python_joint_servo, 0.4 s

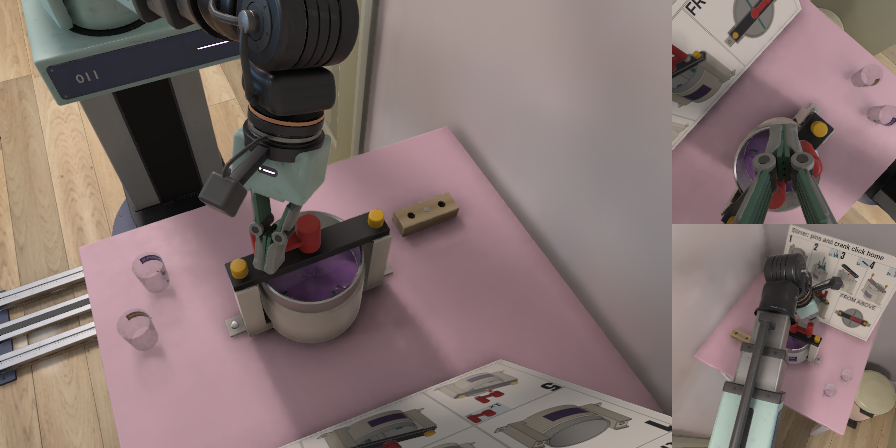R joints -14 106 49 48 -19 -93 58, 632 68 1024, 27 -27 -92, -74 -68 -1, 0. Torso joints 594. Camera 892 12 1479, -49 24 -84, 41 91 3
arm.servo_j([-0.246, 1.844, 0.049, 0.048, -0.339, -1.631, 1.018])
arm.gripper.move(0.000)
torso.move(0.594)

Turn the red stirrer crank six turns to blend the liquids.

arm.servo_j([-0.356, 1.882, 0.014, 0.014, -0.367, -1.703, 1.103])
